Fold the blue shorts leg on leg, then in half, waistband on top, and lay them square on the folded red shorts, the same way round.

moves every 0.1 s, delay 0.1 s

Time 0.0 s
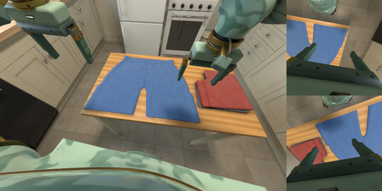C558 R550567311500600500402500520110e611506272 L447548316500600500402500521110e382513291

hold
L500500499 B501501498
B505502494
B510504488
R500500500 B514507483
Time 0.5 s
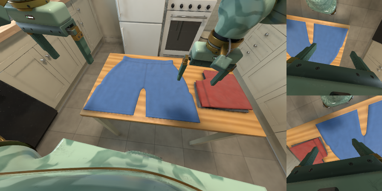C558 R550567312500600501402500520110e611506273 L447548316500600500402500521110e382513291

L500500501 B518509478
B521510474
B523510472
B523510472
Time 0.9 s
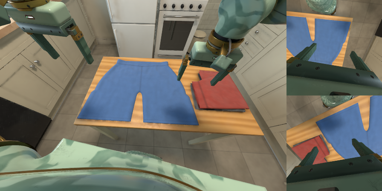C558 R550567311500600500402500520110e611506272 L447548316500600500402500521110e382513291

B523510472
L500499499 B521510474
B519509477
B515507481
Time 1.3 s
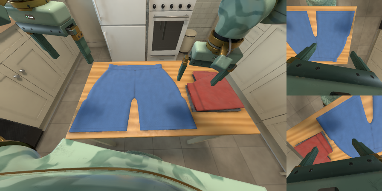C558 R550567311500600500402500520110e611506272 L447548316500600500402500521110e382513291

B511505486
B506503492
hold
hold
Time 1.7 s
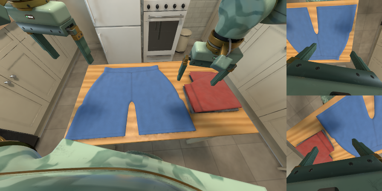C558 R550567311500600500402500520110e611506272 L447548316500600500402500521110e382513291

hold
hold
hold
R500500491499499500460 L509503521502499500460
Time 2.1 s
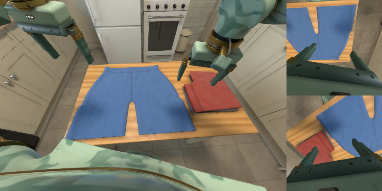C558 R550567311500600500402500520110e611506272 L447548316500600500402500521110e382513291

R500500482497497500460 L518507542505497500460
R502502479496496500460 L523510551506496500460
R502503480496496500467 L523511550506496500472
R501504480497497500500 L522512548507496499500
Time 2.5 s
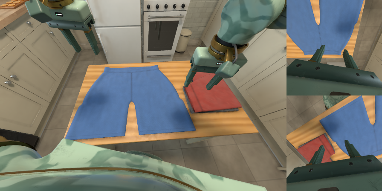C558 R550568303500600496401501515041e613506270 L456551335500600506401499516042e392513301

R501505481497497501500 L523513546507497499500
R502507482496496501500 L523514544507497500500
R503508483496496500500 L524515542507496500500
R502509484496497500500 L524517540507496499500
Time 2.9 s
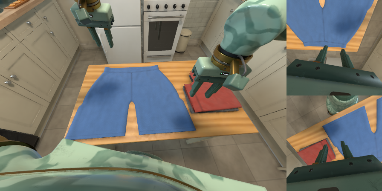C558 R551571296500600491400501510042e615508269 L466557354500599514401498511042e404517311

R502509485496497500500 L524518538507496499500
R503510486496497500500 L524518535507497499500
R504511487497496500500 L525518532507497500500
R503512488497496500500 L525519530508497500500
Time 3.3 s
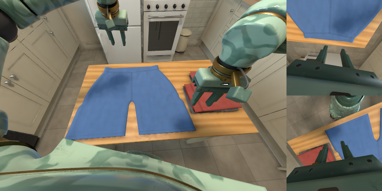C558 R552575290500599486400501505042e617511268 L476565369500597523400498506042e416522318

R503512489496497500500 L525520527508496499500
R503513490496497501500 L525521524507496499500
R504513491497496501500 L525522522507497499500
R505514493497496500500 L525522518507497500500
